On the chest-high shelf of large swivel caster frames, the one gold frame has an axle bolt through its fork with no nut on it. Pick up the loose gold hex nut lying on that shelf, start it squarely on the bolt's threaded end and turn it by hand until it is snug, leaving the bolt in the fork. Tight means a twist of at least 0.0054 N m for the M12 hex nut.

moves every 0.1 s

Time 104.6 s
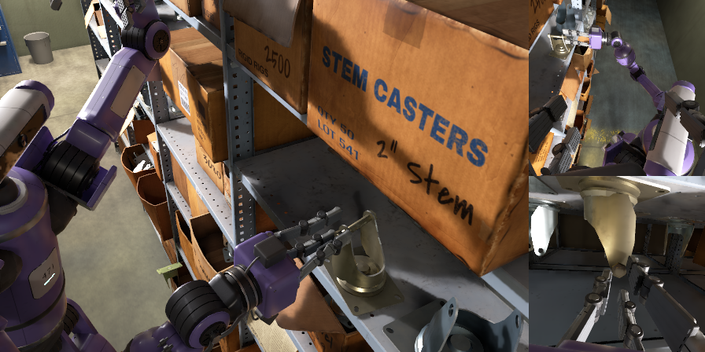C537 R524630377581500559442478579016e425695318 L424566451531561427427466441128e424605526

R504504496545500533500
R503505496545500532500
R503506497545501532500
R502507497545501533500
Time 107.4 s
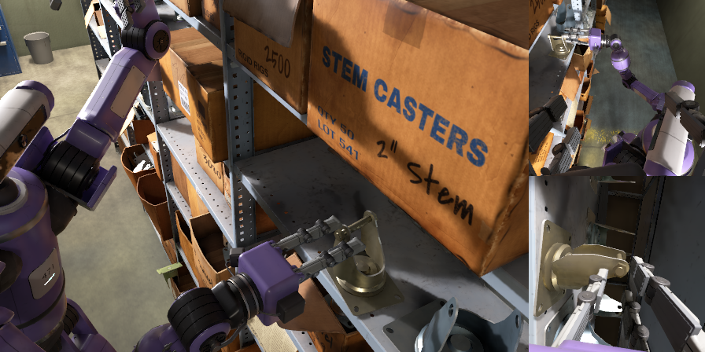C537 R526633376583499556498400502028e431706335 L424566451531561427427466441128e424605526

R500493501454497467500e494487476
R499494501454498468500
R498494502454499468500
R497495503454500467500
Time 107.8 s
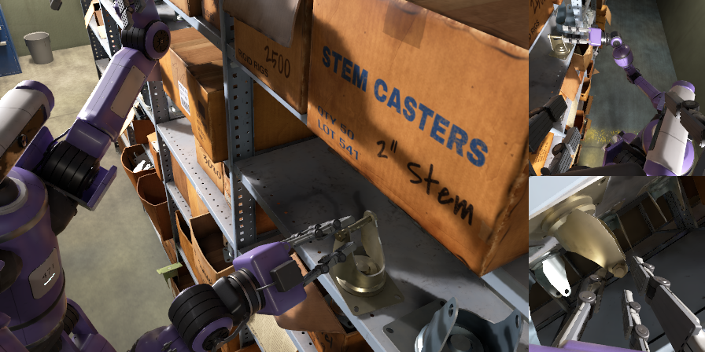C537 R525631376581500559458430557028e428699324 L424566451531561427427466441128e424605526

R496497505455500467500
R496498505455499467500
R496499505455499466500
R497501505456499465500
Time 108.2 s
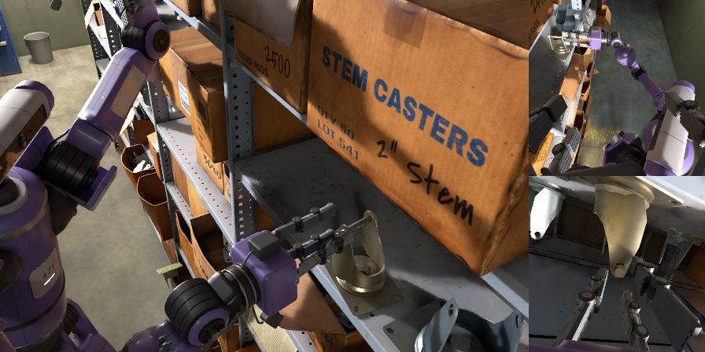C537 R523630379580499560442520579028e424693316 L424566451531561427427466441128e424605526

R497503504456498465500
R497503503455498466500
R497504503455498466500
R498505502455497466500
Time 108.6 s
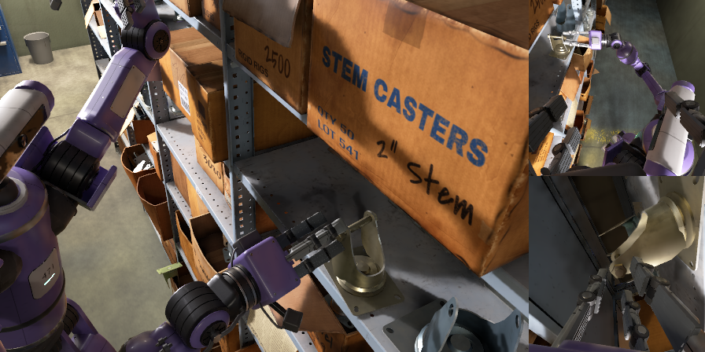C537 R522632381578500563470588537028e420688309 L424566451531561427427466441128e424605526

R499506501455496467500e495489492
R499505500454497467500
R500506500454498467500
R501506499454499467500
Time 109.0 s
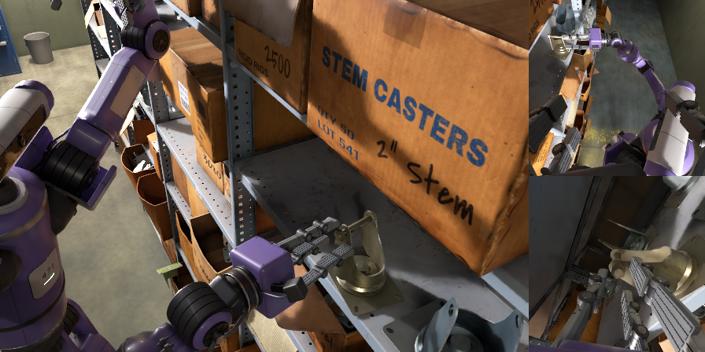C537 R522634381577506564519593468028e418682305 L424566451531561427427466441128e424605526

R502505498455500467500
R502504497455500467500
R501503498468500477500
R500501499487500491500
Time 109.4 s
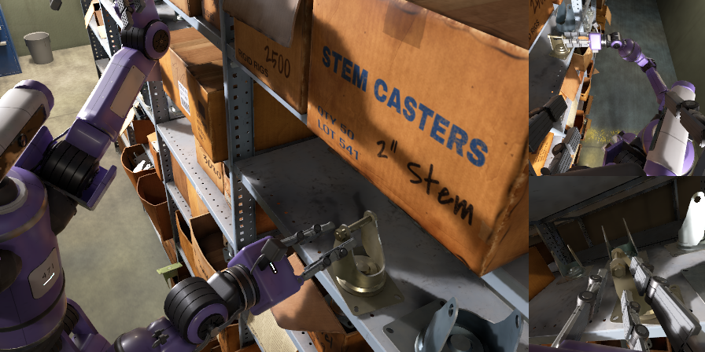C537 R523636380580509560548551429028e416677302 L424566451531561427427466441128e424605526

hold
hold
R500499500501500500485
hold
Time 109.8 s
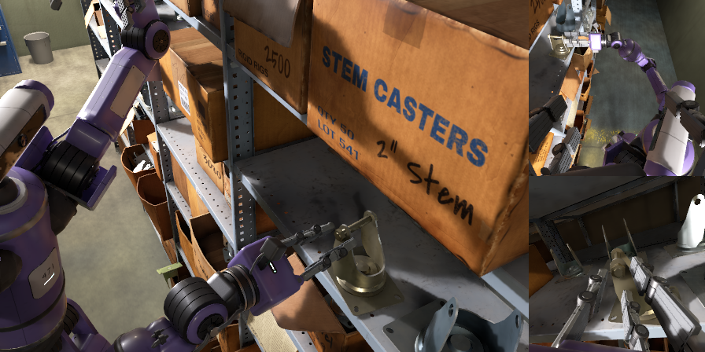C537 R523636380580508560549549428028e416677302 L424566451531561427427466441128e424605526

R500500500
hold
hold
hold
R500500500500500501496
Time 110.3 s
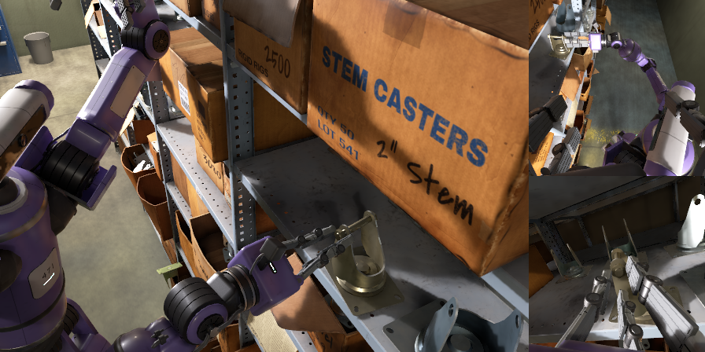C537 R523636380580508560549549428016e416677302 L424566451531561427427466441128e424605526

R500499501514500510500
R499498503533501523500
R498497503543501531500
R499496502545501532500
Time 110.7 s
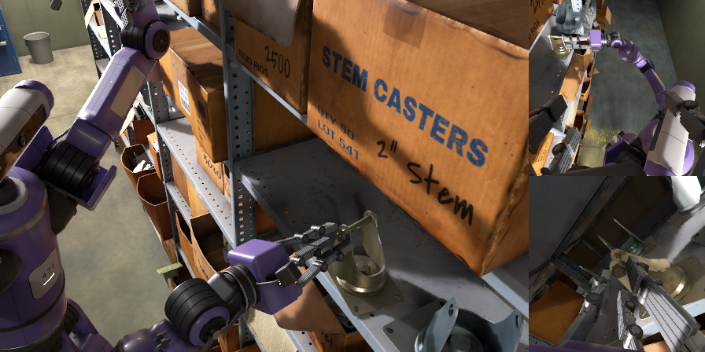C537 R522634381578506563522591464016e418681305 L424566451531561427427466441128e424605526

R500496501545502532500
R500496500546503532500
R501496500546503532500
R502496499546503532500
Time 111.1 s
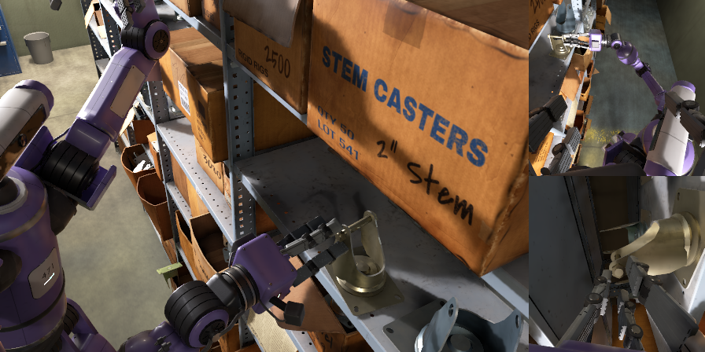C537 R522632381579500562474591533016e420688309 L424566451531561427427466441128e424605526

R503496498545503532500
R503497497545503533500e510516518
R504498496545502533500
R504499496545502533500
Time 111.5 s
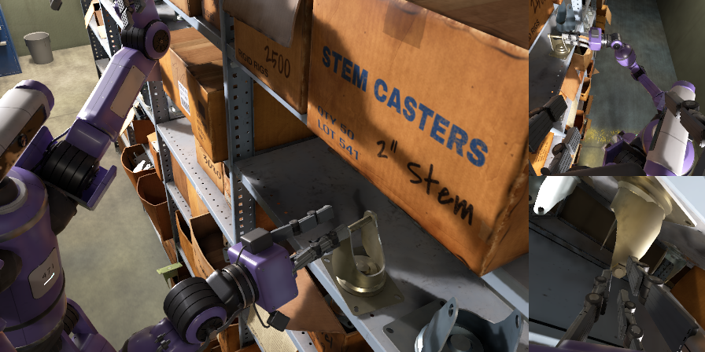C537 R523630379581498559446537575016e424695316 L424566451531561427427466441128e424605526

R504500495545501533500
R504501495545500533500
R504502495545500533500
R504504495545501532500e509514525
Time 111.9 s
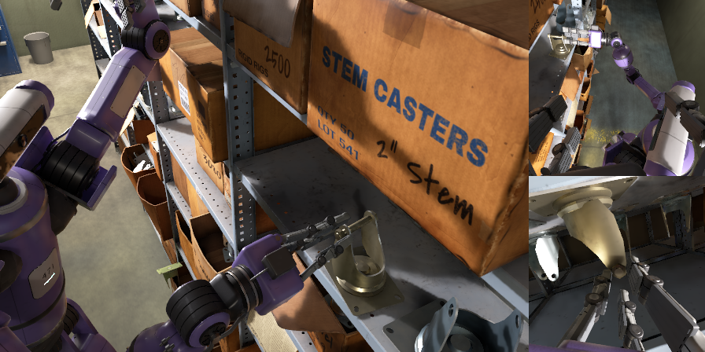C537 R525631377582500558452444568016e428699325 L424566451531561427427466441128e424605526

R503505496546501531500
R502506497546502531500
R502506498546502531500
R501507499546502531500
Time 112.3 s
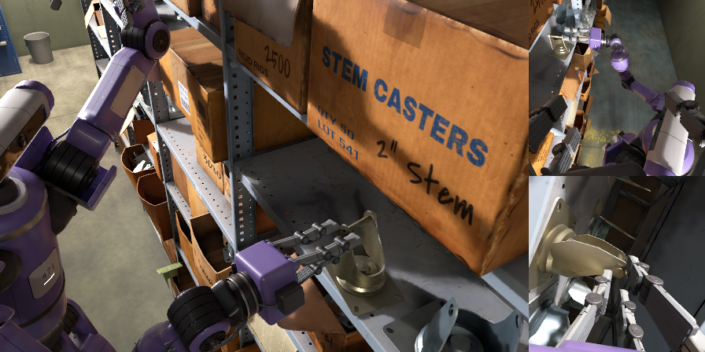C537 R526633376583498555492401509016e432706338 L424566451531561427427466441128e424605526

R500507500545503531500
R499506502545504532500
R499506503545503533500
R498505504544502532500
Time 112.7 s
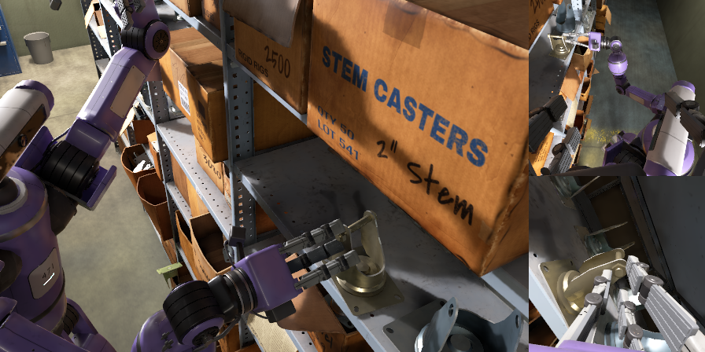C537 R525635377585503552537426443016e435709352 L424566451531561427427466441128e424605526

R499504503531502523500
R500502501512501510500
hold
hold
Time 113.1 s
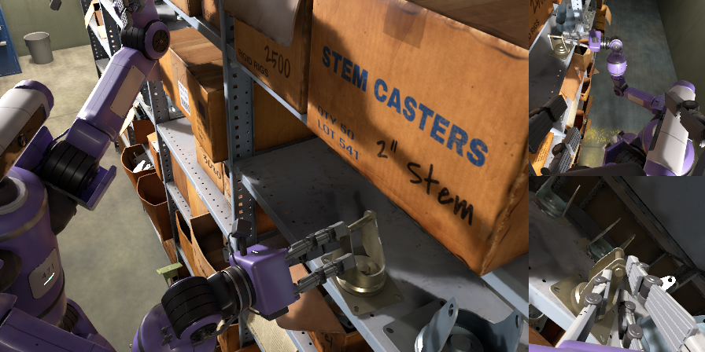C537 R525636377586505552545445430016e437709358 L424566451531561427427466441128e424605526

hold
R501501500499500500512
hold
hold
hold
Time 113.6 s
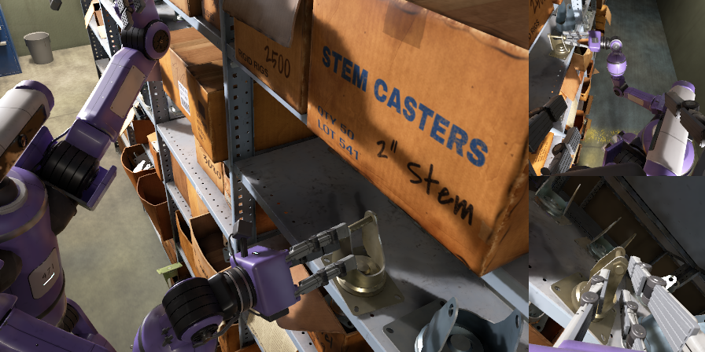C537 R525637377585505552546445430028e437709358 L424566451531561427427466441128e424605526

hold
hold
R499499501499500499500
R500498499486500489500
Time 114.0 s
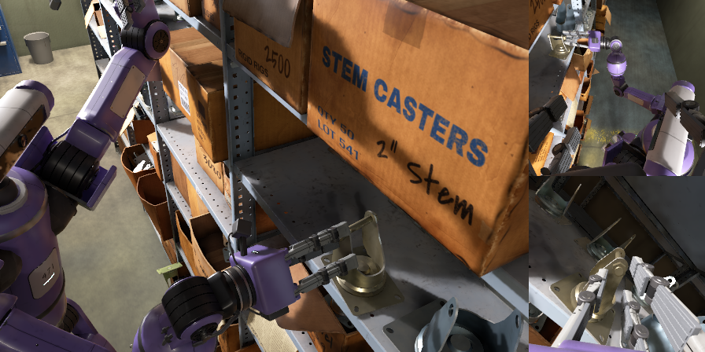C537 R525636377586505551544441432028e437709358 L424566451531561427427466441128e424605526

R502497497467498476500
R503496496457497469500
R502496496455497468500e492498468
R501495498454497468500e493494469
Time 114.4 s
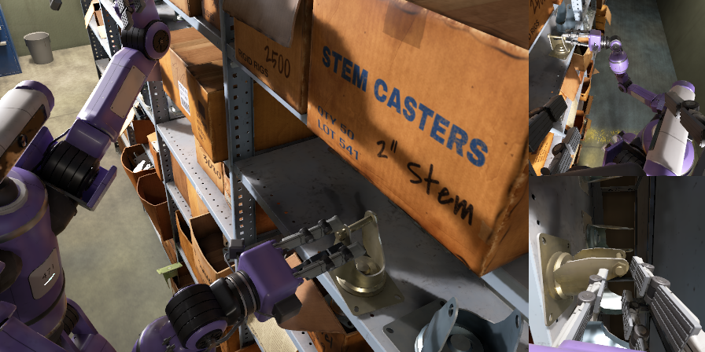C537 R526634376584499554507401488028e433709345 L424566451531561427427466441128e424605526

R500493501453497468500
R500493501453498469500
R499494501453498469500
R498495503453499469500
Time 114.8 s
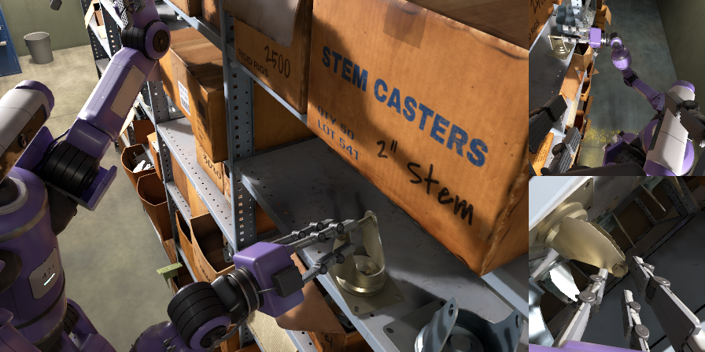C537 R526631377582499557466419548028e430703331 L424566451531561427427466441128e424605526

R497496504454499468500
R496498505454499468500
R496499505454500467500
R496500505455500467500
